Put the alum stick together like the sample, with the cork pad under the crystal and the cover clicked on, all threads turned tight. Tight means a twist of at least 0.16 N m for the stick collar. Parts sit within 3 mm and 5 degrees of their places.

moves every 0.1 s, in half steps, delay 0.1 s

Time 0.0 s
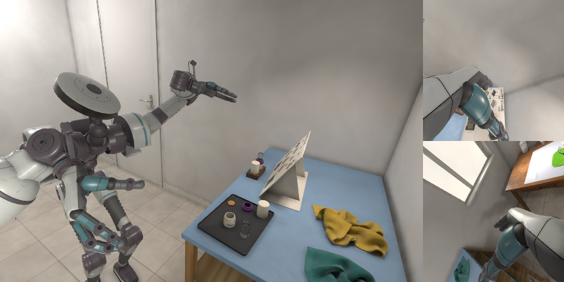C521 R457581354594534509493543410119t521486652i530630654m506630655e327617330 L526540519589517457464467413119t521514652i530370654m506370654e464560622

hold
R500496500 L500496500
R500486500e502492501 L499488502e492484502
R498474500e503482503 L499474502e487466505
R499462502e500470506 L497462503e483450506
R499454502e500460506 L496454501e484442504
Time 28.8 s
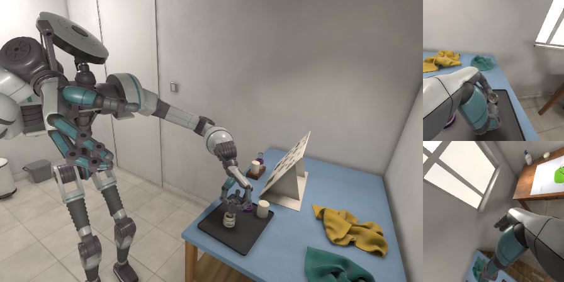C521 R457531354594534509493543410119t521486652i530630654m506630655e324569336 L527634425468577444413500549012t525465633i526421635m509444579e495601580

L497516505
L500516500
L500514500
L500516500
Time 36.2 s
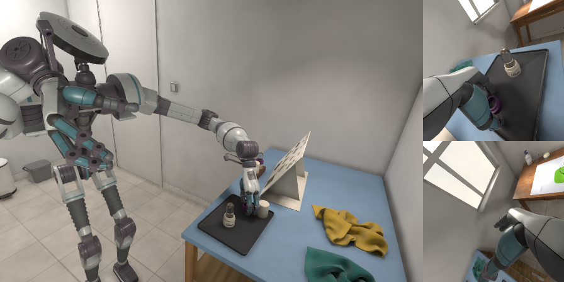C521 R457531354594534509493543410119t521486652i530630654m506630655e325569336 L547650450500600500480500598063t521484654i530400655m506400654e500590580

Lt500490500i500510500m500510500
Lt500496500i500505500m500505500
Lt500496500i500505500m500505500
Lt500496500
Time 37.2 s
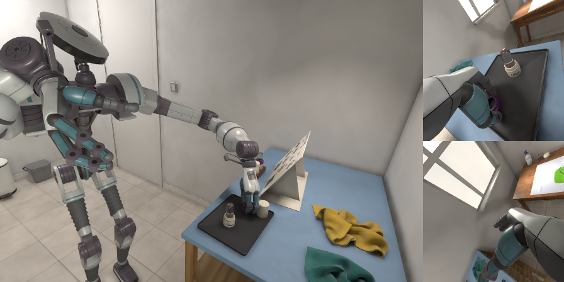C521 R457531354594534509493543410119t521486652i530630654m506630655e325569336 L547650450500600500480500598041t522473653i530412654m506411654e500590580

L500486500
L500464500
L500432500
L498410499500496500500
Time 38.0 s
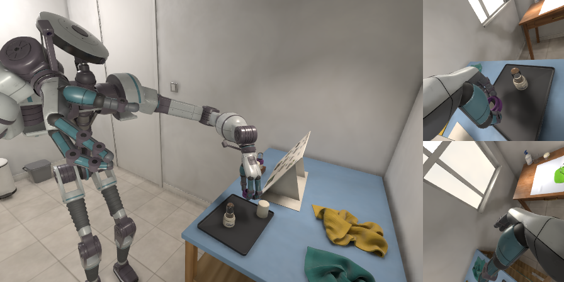C521 R457531354594534509493543410119t521486652i530630654m506630655e324568336 L545630448500600500466500594041t522473653i530413654m506411654e502583581

L459474452500426500500
L460478454500426498500
L459478452500426498500
L457482453502426500500
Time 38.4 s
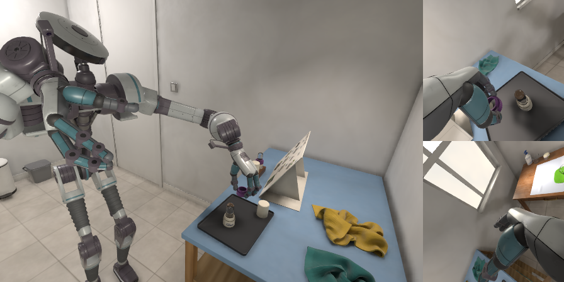C521 R457531354594534509493543410119t521486652i530630654m506630655e325569336 L537623439499600500425500566041t522473653i530413654m505411654e505588571

L457492451502430500500e514536381
L457506451502436500500e508536383
L465516459502448500500e502532401
L474518469504462499500
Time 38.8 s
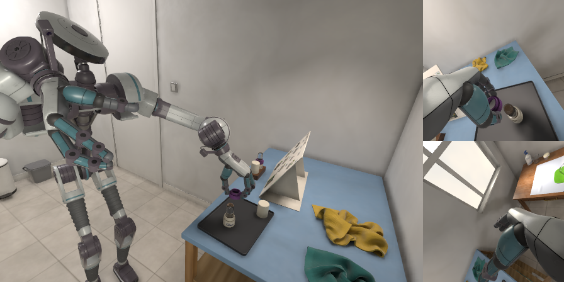C521 R457531354594534509493543410119t521486652i530630654m506630655e324568336 L529620430500600499403500524041t522473653i530413654m505411654e507595550

L485510483504480499500
L492506494502492500500
hold
hold
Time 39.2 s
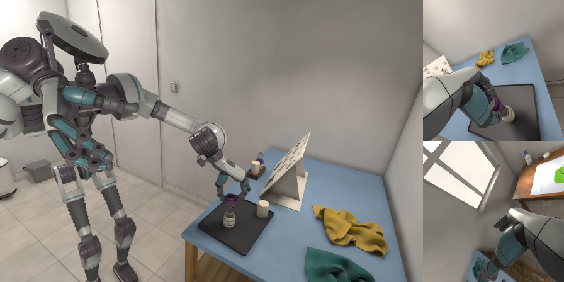C521 R457531354594534509493543410119t521486652i530630654m506630655e325568336 L525623426500600500400500506041t522473653i530413654m505411654e506599539

hold
hold
L501512496
L500524494
L499538496
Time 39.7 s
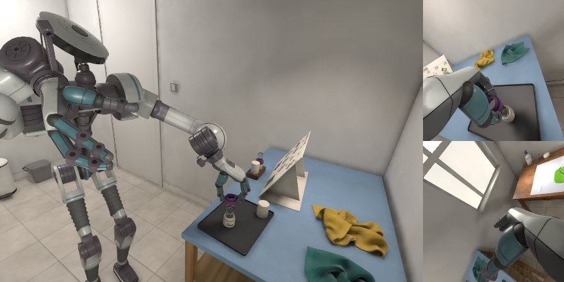C521 R457531354594534509493543410119t521486652i530630654m506630655e324568336 L525623425500600500400500506041t522473653i530413654m505411654e506599539

L500542498
L500548500
L500548500
L500544500e494510508
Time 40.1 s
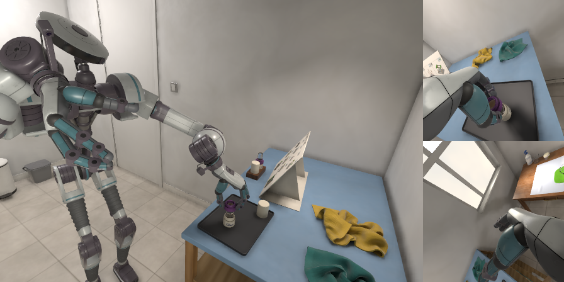C521 R457531354594534509493543410119t521486652i530630654m506630655e324568336 L525631425500600500400500506041t522473653i530413654m505411654e505603540

L500534500
L500526500
L500520500
L500514500
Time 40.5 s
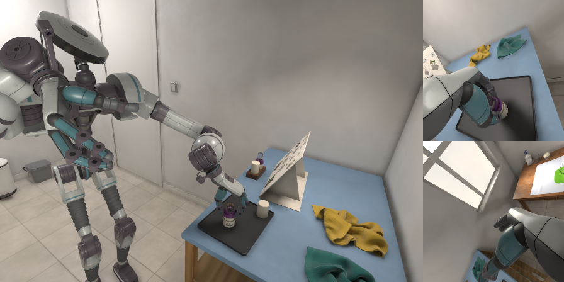C521 R457531354594534509493543410119t521486652i530630654m506630655e324568336 L525639425500600500400500506041t522473653i530413654m505411654e503605541

L500512500
L500508500i499508499m501506499
hold
hold
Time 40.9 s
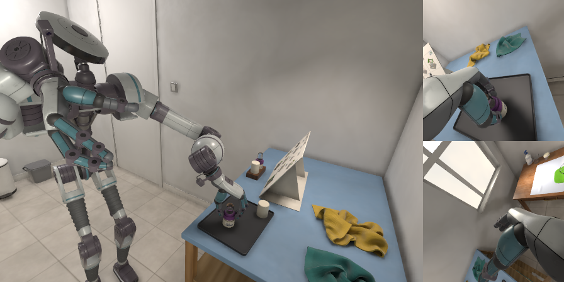C521 R457531354594534509493543410119t521486652i530630654m506630655e324568336 L525641425500600500400500506041t522473653i530413654m506412654e503606541

hold
R502498500t500503501i500497501m500497500 L500508500500508500500t501479496i499514497m500508498
Rt500506501i500493501m500493500 L500510500500518500500t502469492i499519495m500511497
Rt500509501i500491501m500490500 L498512500500536502500t502468491i500519494m501511496
Rt500510500i500491500m500489500 L498514500500552502500t502467491i500521494m501512496
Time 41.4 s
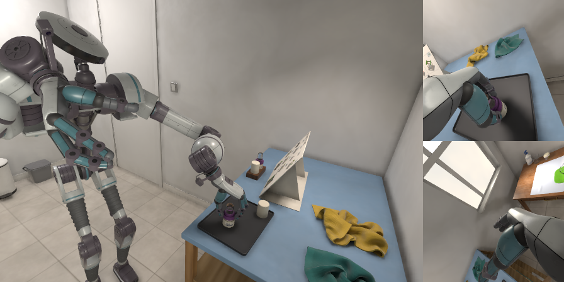C521 R457530354594534509493543410116t521490653i530625655m506627654e325568336 L525641425501600500401501511039t522473653i530414654m506412654e503605543

R502500500t500510500i500491500m500490500 L499514502500576502500e505464577
Rt500501500i500501500m500499500 L497514503500596502500t503467491e506452589
Rt500510501i500495500m500496500 L497514505500604502500e505448585
Rt500502500i500499500m500498500 L497514505499602502500
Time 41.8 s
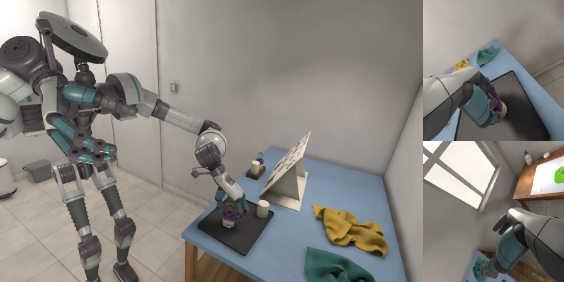C521 R457530354594534509493543410095t522500653i530616655m506615654e324568336 L525641425501600501417500556039t521473653i530415654m506412654e504599555

Rt500504500i500497500m500495500 L499514504499594502500e506454548
Rt500498500i500501500m500499500 L500514506499586502500e507458529
Rt500512500i500492500m500496500 L501514506499580502500e509470510
Rt500501500i500499500m500499500 L501514506501578504500
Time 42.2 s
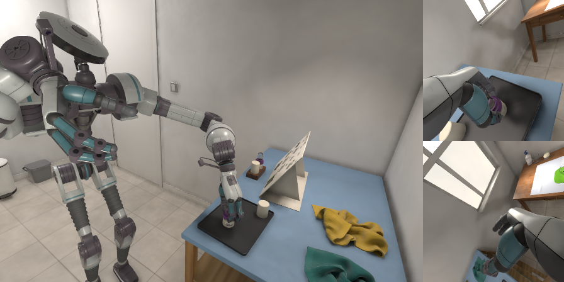C521 R457530354594534509493543410088t522504654i530614655m506612654e325568336 L524641425501600501468500595039t521473653i530415654m506412654e506589565

Rt500499500m500499500 L501514506501580504500
R504500499i500501500 L503514503501580504500
L503514503500580502500
Rt500499499 L503514503500576502500
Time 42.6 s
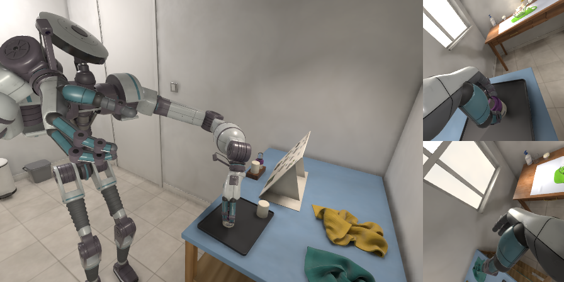C521 R457530354594534509493543410085t521506654i530612655m506611655e325568336 L524642426501600500521500598039t521473653i530415654m506413654e507588561

L503514503502564501500
L502508501502546501500
L502490501502526501500e506490476
R502502500 L500466502
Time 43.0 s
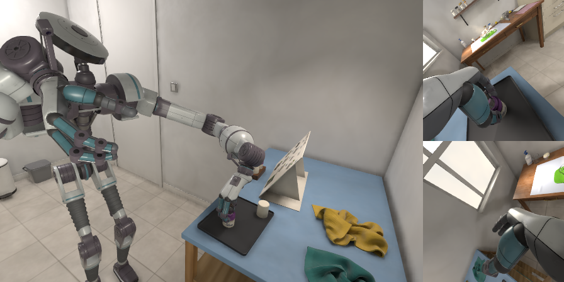C521 R457531354594534509493543410085t521505653i530611655m506611655e325568336 L524642427501600499560500580039t522473653i531415654m506413654e509590552

L500426502
L495402497499492502500
L485406481493462514500
L473430467486432528500e494490549
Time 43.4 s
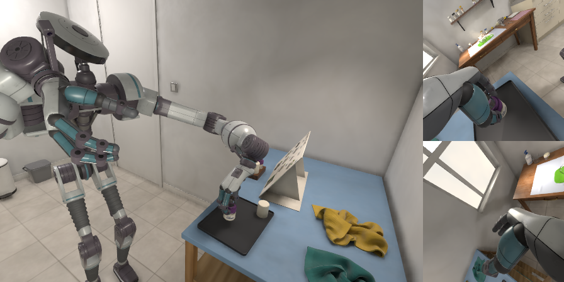C521 R457531354594534509493543410085t521505653i530611655m506611655e325568336 L524630427500600499563501578039t522473653i531415654m506412654e510585551

R502502500 L468454461479414540500e486500567
R505504503502498500500 L468460461474412546500e480504577
R509518510510488500500 L464464462468418545500e477508574
R513536519518476498500 L462464464463428542500e476508570
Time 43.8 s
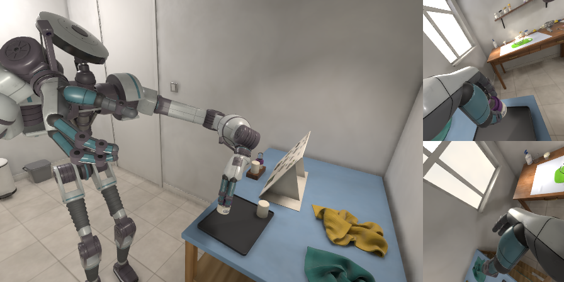C521 R457531354594534510494544410085t521505653i530611655m506611655e325569336 L518618419480597484513519597039t522473653i530415654m506412654e508584562

R517558529525462494500 L457464467455444536500
R524574539530450486500 L453462470447458528500
R526588547530444480500e434576525 L449462476441474513500
R521598552526444471500e427582530 L444462483436490493500
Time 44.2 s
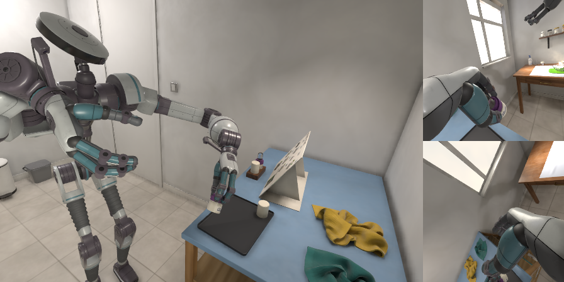C521 R461541361589526536516556419085t521505653i530611655m506611655e319578338 L509610411471581448467542585039t522473653i530415654m506412654e504586574

R517600553520448464500 L444462489436502481500
R509606551513456460500 L443472496440506484500e495500514
R502596551507466455500 L451466500445508493500e503486503
R496600550505476453500 L445474503450514498500e504492493
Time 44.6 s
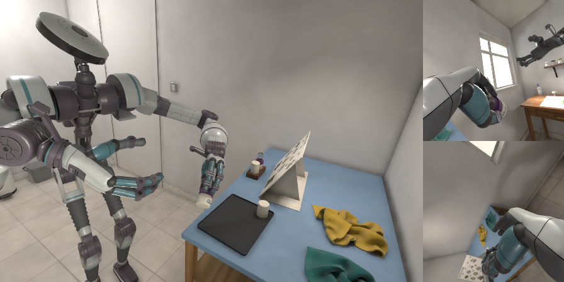C521 R464558373574502568554558440085t521505653i530611655m506611655e307595345 L500601407477554419469575559039t522473653i530415654m506412654e500591580

R490602552501488454500 L440472509458526496500e514482482
R484602551499496455500e455594569 L435470512463538493500e520476472
R478602553500502459500e457598577 L434470514472548486500e524474465
R475598549500508465500e459596584 L433470513483554480500e527474458
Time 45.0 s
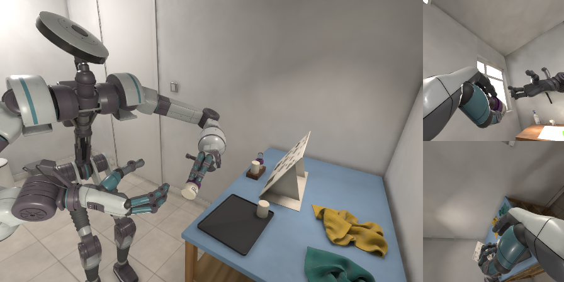C521 R462577383563481576576538447085t521505653i530611655m506611655e299614357 L488594409465529411478590538039t522473653i530415654m506413654e502588578

R472592546501512473500e463596592 L436474510493556473500e528472454
R476572537503514481500e470580586 L448478507500548473500t504466490i499519495e526466456
R482552525503510489500 L464488505505534478500
R489526515502506493500 L482494502503520489500
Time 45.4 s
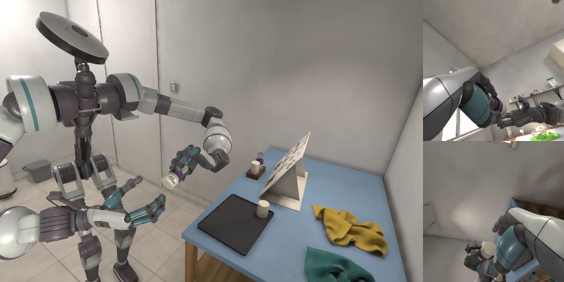C521 R457594391563468571578523442085t521505653i530611655m506611654e291632374 L474588412441530425505594533039t522473653i530415654m506413654e506583570

hold
R500500502500500500500
hold
hold
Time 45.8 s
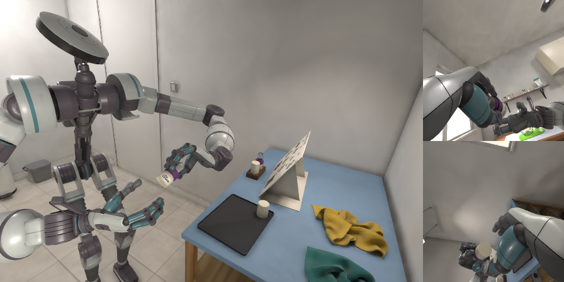C521 R456597393564465569577521440085t521505653i530611655m506611654e290637380 L472588412436534431513593534039t523473653i530415654m506412654e508580567

hold
hold
R516490515t500504500m500498500 L500498500t503464488i499522493m501513496
R530482528t500507500i500497499m500494500e524450438 Lt503461488i499524493m501514496
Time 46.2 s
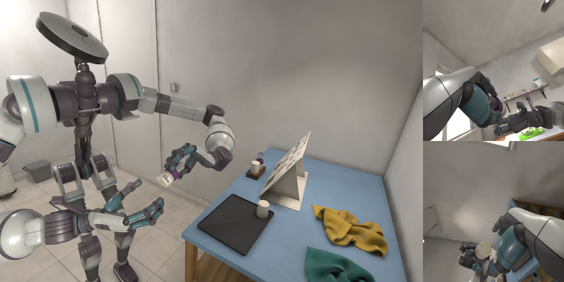C521 R456597393564466569577522440085t521505653i530611655m506611655e290637380 L472588412436534431513593534039t522473653i530415654m506412654e508580567

R531478532t500510500i500493499m500491500e531470457 Lt503461487i499524492
R525484527t500511500i500491500m500490500e533520508
R523488525t500511500i500490500m500490500e536554545
R522486521t500510500i500490500m500489500e537556550 L499496502500500498500
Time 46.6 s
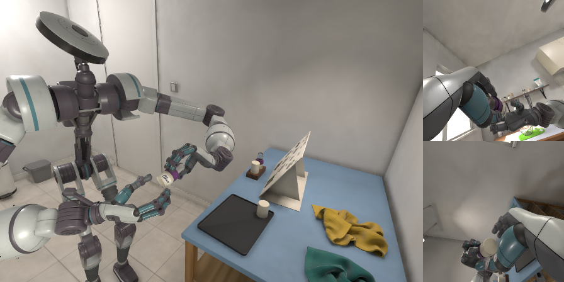C521 R462593399563466569577522440064t522517653i530602655m506600655e296633374 L472588412436534431513593534038t522473653i531415654m506413654e508580567

R514490515t500509500i500489500m500489500e526538537
R506498507500502502500t500508500i500489500m500489500e513520517 L500502500
Rt500508500i500489500m500495500e503506505
R500500500t500498500i501500500m500500499
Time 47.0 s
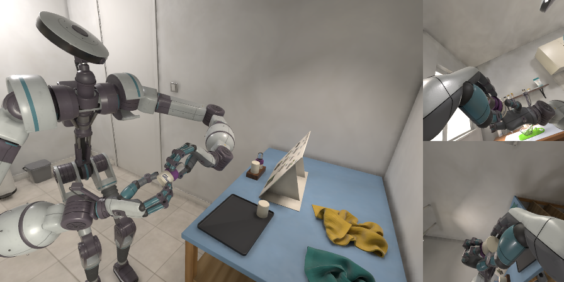C521 R465592402564466569576522440042t522526653i530590655m506587655e301641381 L472588412436534431513593534038t522473653i531415654m506413654e508579567

Rt501514497i500492498m500496498
Rt503529492i500483495m500491497
Rt504538488i499477493m500488496
Rt503536488i499477493
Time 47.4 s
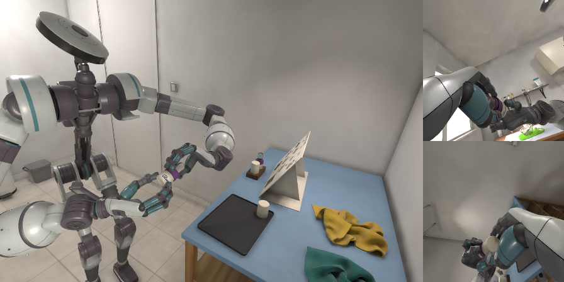C521 R465592402564466569576522439039t522528653i530589654m506587654e301641381 L472588412436534431513593534038t522473653i531415654m506413654e508580567

Rt504537488i499474493m501486496
hold
Rt504537488
hold
L500500500494502493500
L500502500485508483500
L500502500471516466500
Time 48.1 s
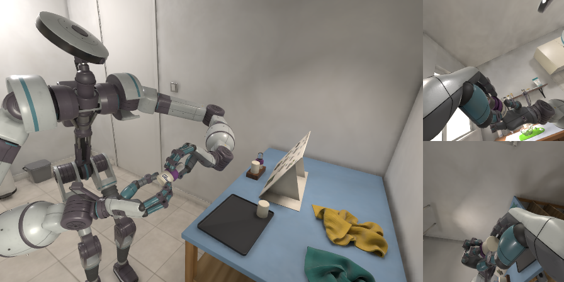C521 R465592402564466569576522439039t521528653i530588655m506586654e301641381 L472588412437534431516594531038t522473653i531415654m506413654e508580567

L500502498457524453500
L500502498445532437500
L501504498437538427500e518496421
Re501498498 L501504498430540418500
